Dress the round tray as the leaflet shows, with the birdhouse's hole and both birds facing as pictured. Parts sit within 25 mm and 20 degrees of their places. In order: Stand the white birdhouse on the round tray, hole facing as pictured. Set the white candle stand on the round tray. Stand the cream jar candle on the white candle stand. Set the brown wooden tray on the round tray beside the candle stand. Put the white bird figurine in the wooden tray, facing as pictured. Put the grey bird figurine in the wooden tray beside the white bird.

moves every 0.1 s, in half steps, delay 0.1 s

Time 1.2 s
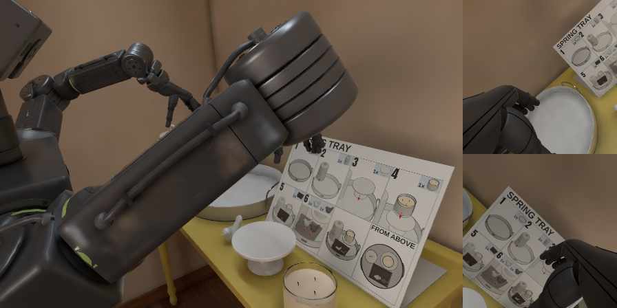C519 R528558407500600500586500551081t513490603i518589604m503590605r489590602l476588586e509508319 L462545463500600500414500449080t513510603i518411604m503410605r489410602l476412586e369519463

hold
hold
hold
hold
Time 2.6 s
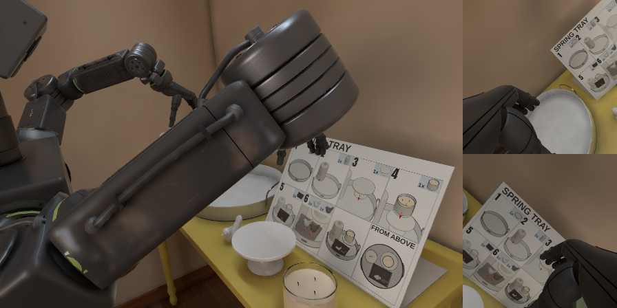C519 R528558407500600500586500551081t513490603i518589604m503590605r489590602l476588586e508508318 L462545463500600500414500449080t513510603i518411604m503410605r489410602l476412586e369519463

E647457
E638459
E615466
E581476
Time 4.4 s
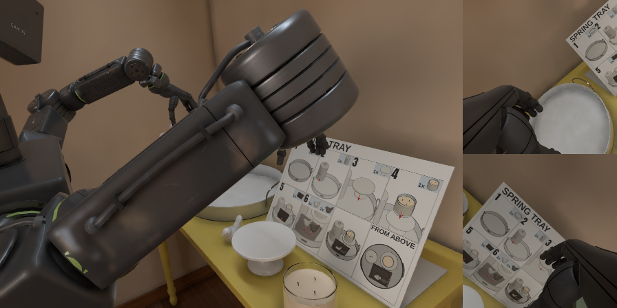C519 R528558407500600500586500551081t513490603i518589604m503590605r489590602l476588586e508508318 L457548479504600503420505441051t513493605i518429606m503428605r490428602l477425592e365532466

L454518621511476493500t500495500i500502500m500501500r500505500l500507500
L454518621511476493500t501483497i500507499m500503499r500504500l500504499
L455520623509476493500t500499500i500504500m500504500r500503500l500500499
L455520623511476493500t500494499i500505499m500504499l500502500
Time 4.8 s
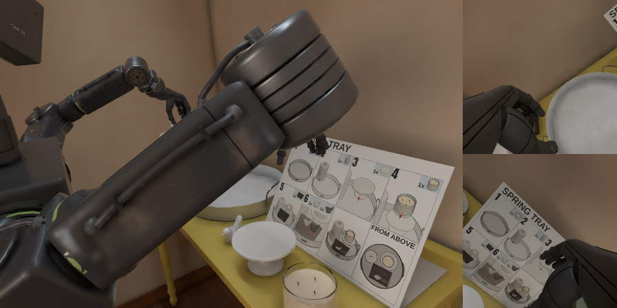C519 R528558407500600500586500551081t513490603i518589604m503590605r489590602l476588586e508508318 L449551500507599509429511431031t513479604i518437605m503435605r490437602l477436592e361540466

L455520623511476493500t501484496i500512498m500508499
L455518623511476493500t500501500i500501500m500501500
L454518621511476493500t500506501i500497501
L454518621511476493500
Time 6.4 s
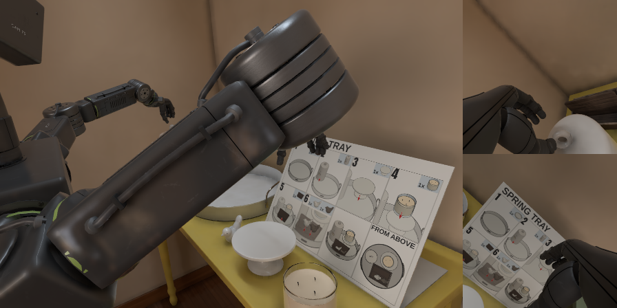C519 R528558407500600500586500551081t513490603i518589604m503590605r489590602l476588586e508508318 L427561563511595529465531412030t513482604i518439606m503439605r490439602l477437592e371537469

hold
L502510498
L502524500
L504542504
L502550504
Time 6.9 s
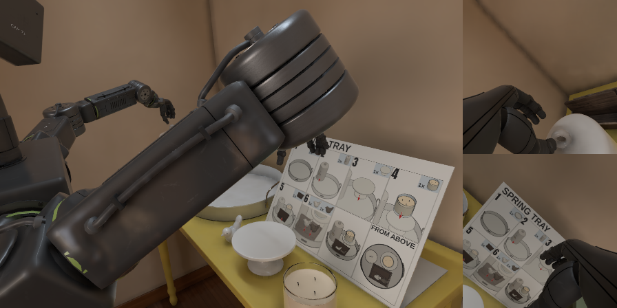C519 R528558407500600500586500551081t513490603i518589604m503590605r489590602l476588586e508508318 L428564563511595529465531412030t513482604i518439606m503439605r490439602l477437592e371538469

L502546504
L502536502
L500520500
hold
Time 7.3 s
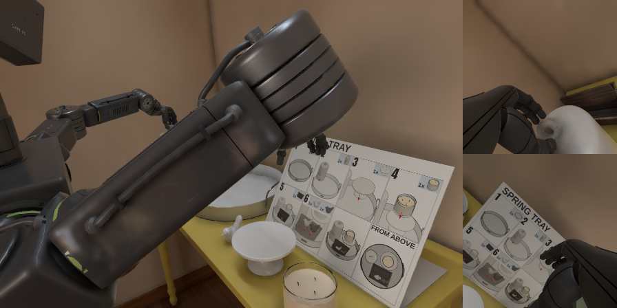C519 R528558407500600500586500551081t513490603i518589604m503590605r489590602l476588586e508508318 L428571565511595529465531412030t513482604i518439606m503439605r490439602l477437592e372540469

L500500496
L500498496t500498500i500504500m500502500r500503500l500502500
Lt500495500i500506500m500504500r500505500l500504500
Li500506500m500504500r500505500
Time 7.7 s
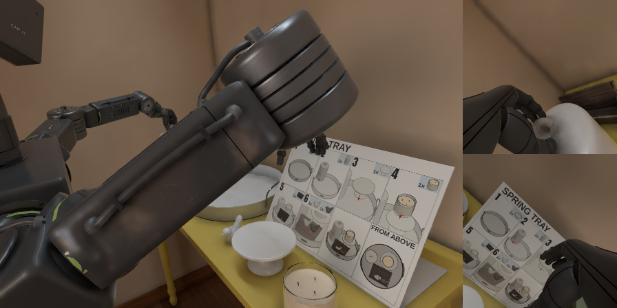C519 R528558407500600500586500551081t513490603i518589604m503590605r489590602l476588586e508508318 L428572565511595529465531412026t513480604i518442606m503441605r490441602l477439592e372540469

Lt500496500i500506499m500504500r500505500l500504500
Lt500496500i500506499m500504500r500505500l500505500
Li500505500m500504500r500505500l500505500
Lt499497500i500504500m500504500r500505500l500506500
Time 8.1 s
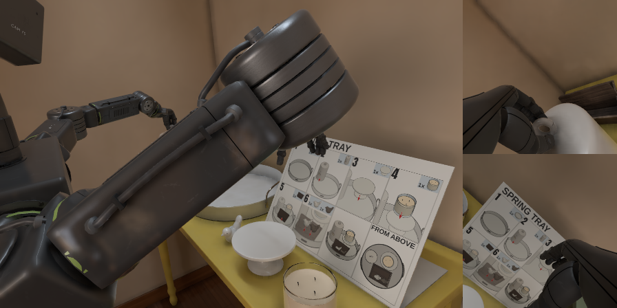C519 R528558407500600500586500551081t513490603i518589604m503590605r489590602l476588586e508508318 L428572565511595529465531412016t513476604i518449605m503445605r490447602l477443592e372540469

Lt499496500i500504500m500504500r500505500l500506500
Li500505500m500504500r500505500l500506500
Lt500496500m500505500r500505500l500506500
Lt500496500i500499500m499500500r500506500l500506500
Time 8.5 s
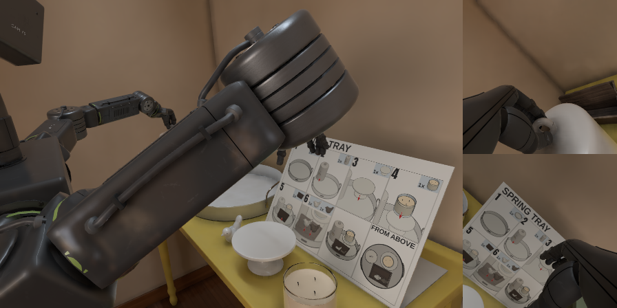C519 R528558407500600500586500551081t513490603i518589604m503590605r489590602l476588586e508508318 L428572565511595529465531412008t512472604i518452606m503449605r490453602l476451592e372540469

Lt500496500m500499500
Lt500496500
Lt500495500
hold
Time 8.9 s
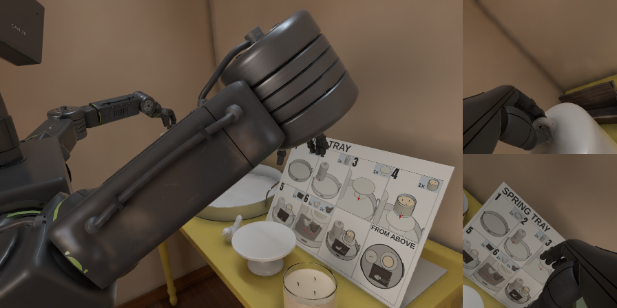C519 R528558407500600500586500551081t513490603i518589604m503590605r489590602l476588586e508508318 L428572565511595529465531412005t512467604i518450606m503448606r490458602l476456592e372540469

Lt500498499i500503499m500502499r500498500l500499500
Lt501493497i500506498m500504499
Lt501493497
L499494494t501495498m500503499
L499484494t501494497i499505498m500503498
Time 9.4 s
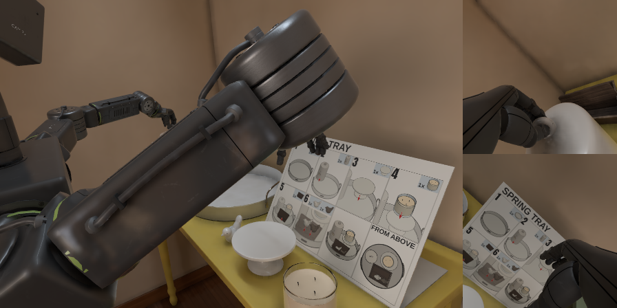C519 R528558407500600500586500551081t513490603i518589604m503590605r489590602l476588586e508508318 L428572565511595529465531412000t513463603i518452605m503449606r490456602l476455592e372540469

L500470496t501493497i499506498m500504498
L500450496t501491496i499506498
L499430494t501488495i500506498
L499416492t501486494i500506498
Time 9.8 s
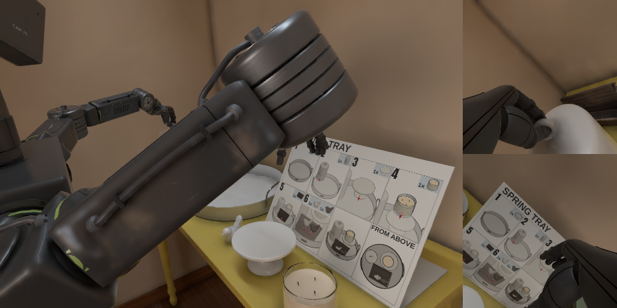C519 R528558407500600500586500551081t513490603i518589604m503590605r489590602l476588586e508508318 L428567565511595528465531412000t513464603i517454605m503451605r490456602l476455592e373539469

L499416492t501485494
L499432492i499507498m500503499
L499450494m500504499
L497470494i500508497r500501500
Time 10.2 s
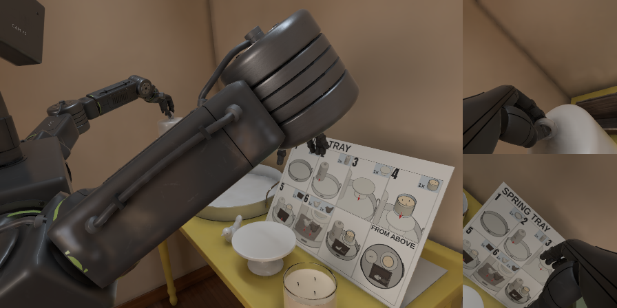C519 R528558407500600500586500551081t513490603i518589604m503590605r489590602l476588586e508508318 L428557565512595528465531412000t513463603i517453605m503450605r490456602l476455592e374536469

hold
hold
hold
hold
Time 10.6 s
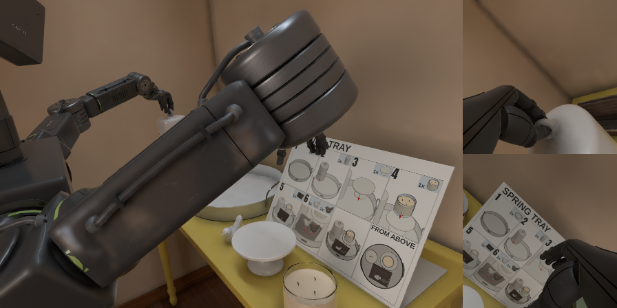C519 R528558407500600500586500551081t513490603i518589604m503590605r489590602l476588586e508508318 L428555565511595528465531412000t513463604i518454605m503450605r490457602l476455592e375535469

hold
hold
L499490492
L499488490
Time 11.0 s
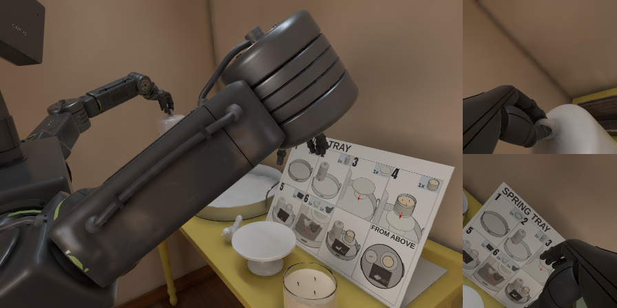C519 R528558407500600500586500551081t513490603i518589604m503590605r489590602l476588586e509508318 L428555565511595529465531412000t513463604i518454605m503450605r490457602l476455592e375535469

hold
L497490490
hold
hold
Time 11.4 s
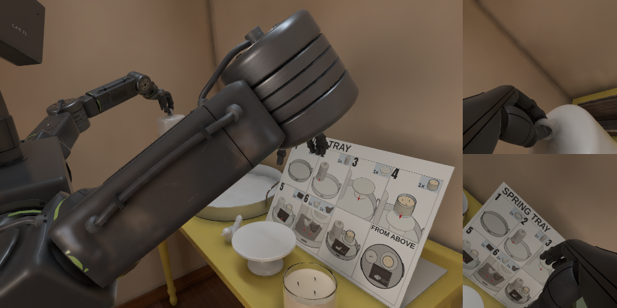C519 R528558407500600500586500551081t513490603i518589604m503590605r489590602l476588586e509508318 L428554564511595529465531412000t513463604i518454605m503450605r490457602l476455592e374535469

hold
L505482491500502500500
L515470488
L527452485500504500500
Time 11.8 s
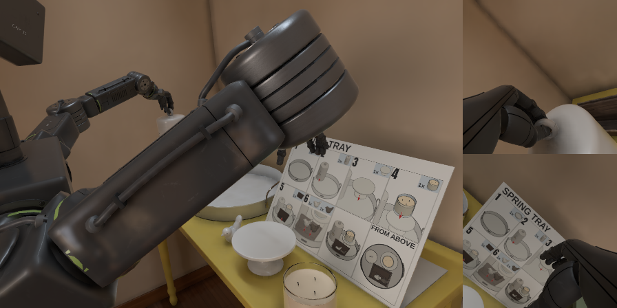C519 R528558407500600500586500551081t513490603i518589604m503590605r489590602l476588586e508508318 L429553564512595528464531412000t513463604i518454605m503450605r490457602l476455592e375535469

L536442482500504500500t500485493i499506497m501504498
L548430475502508500500
L557422466502510500500
L569416452502512500500e540458494
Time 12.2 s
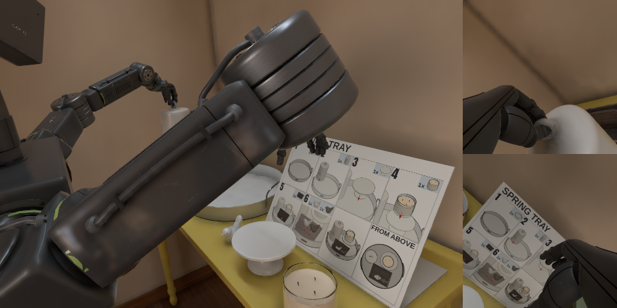C519 R528558407500600500586500551081t513490603i518589604m503590605r489590602l476588586e509508318 L436544562513595528461531413000t513463603i518454605m504450605r490457602l476455592e380530469

L580418439500514500500e539456492
L591432428500516500500e535462492
L598454421500518500500e532474495
L603492425500514500500e528488497
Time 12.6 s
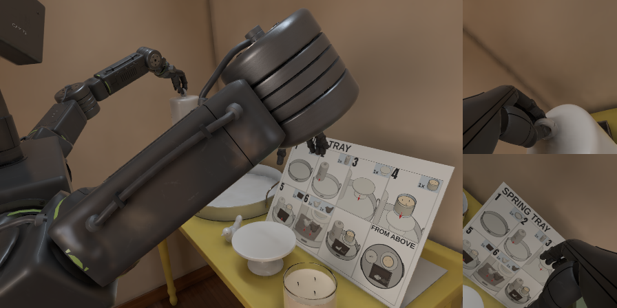C519 R528558407500600500586500551081t513490603i518589604m503590605r489590602l476588586e509508318 L451533552515595527453531417000t513463603i518454605m504450605r490457602l476455592e385524468

L606524435500512500500e532498499
L603554447e538506502
L596570458e545512503
L585572467500502498500e545514503
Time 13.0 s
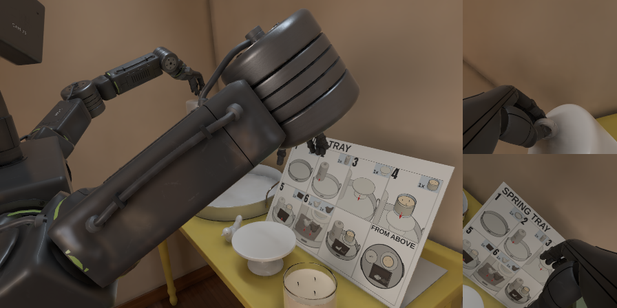C519 R528558407500600500586500551081t513490603i518589604m503590605r489590602l476588586e508508318 L468540543516595526449531420000t513463603i518454605m504450605r490457602l476455592e390524468

L572566472e545514503
L560556476e542512502
L546544481e538508500
L535532484
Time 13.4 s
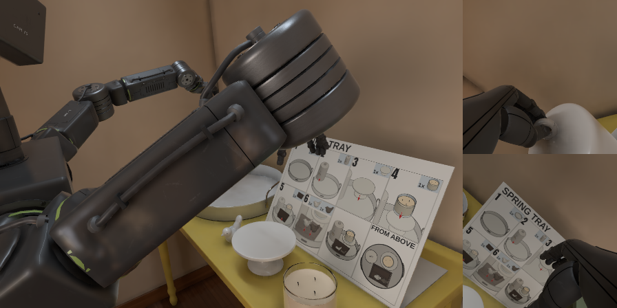C519 R528558407500600500586500551081t513490603i518589604m503590605r489590602l476588586e508508318 L480552539516595526449531420000t513463603i518454605m504450605r490457602l476455592e397527469

L523520488
L513508491
hold
L499494494
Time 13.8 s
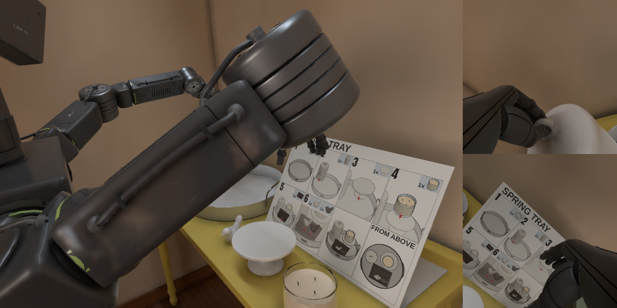C519 R528558407500600500586500551081t513490603i518589604m503590605r489590602l476588586e508508318 L483555539517595526449531420000t513463603i518454605m504450605r490457602l476455592e399527469

hold
hold
L493506495500498500500
L489520495500496500500
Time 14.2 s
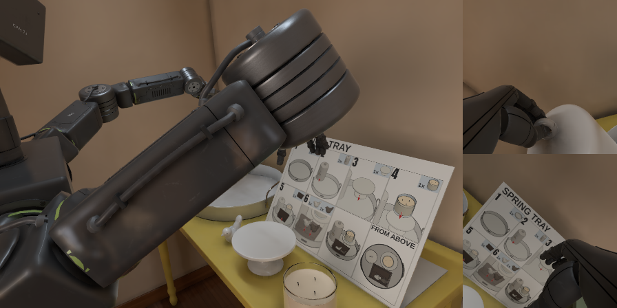C519 R528558407500600500586500551081t513490603i518589604m503590605r489590602l476588586e508508318 L483556539517595526449531420000t513463603i518454605m504450605r490457602l476455592e399527469

L489538495500494500500
L492550497
L496552496
L498548498
